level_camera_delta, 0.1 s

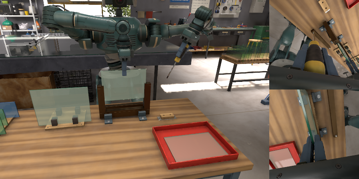R -49 267 790, 0 100 1, -17 -1 98, 4. L 235 196 873, -40 91 2, -61 -25 -75, 29. Base. Camera 1279, 0 41 91, 100 -1 0

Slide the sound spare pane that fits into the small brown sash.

R499538499500500500496 L500500500500500500472 B500500500
